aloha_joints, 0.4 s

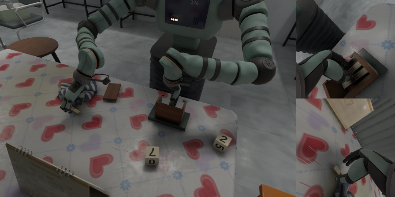R joints 54 47 -43 92 55 -100 83, 606 -272 38, -5 -23 -97, 98 -19 0, 40, tips 12 13 105, 18 66 105, 3 66 106. L joints 68 32 -56 98 122 -128 -61, 457 71 47, 42 1 -91, 91 2 42, 20, tips 12 -24 105, 18 -56 106, 3 -56 105. Torso joints 186. Base. Camera 963 171 530, -70 -28 -66, -39 92 3
[1.179, 0.566, -0.983, 1.702, 2.123, -2.227, -1.060, 0.24, 0.012, -0.024, 0.105, 0.018, -0.056, 0.106, 0.003, -0.056, 0.105, 0.936, 0.820, -0.746, 1.612, 0.959, -1.748, 1.451, 0.49, 0.012, 0.013, 0.105, 0.018, 0.066, 0.105, 0.003, 0.066, 0.106, 0.186, 0.000, 0.000, 0.000]

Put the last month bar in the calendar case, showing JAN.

[1.220, 0.589, -0.992, 1.726, 2.175, -2.230, -1.031, 0.24, 0.012, -0.024, 0.105, 0.018, -0.055, 0.106, 0.003, -0.055, 0.105, 0.936, 0.821, -0.746, 1.613, 0.959, -1.748, 1.451, 0.49, 0.012, 0.013, 0.105, 0.018, 0.065, 0.105, 0.003, 0.066, 0.106, 0.186, 0.000, 0.000, 0.000]
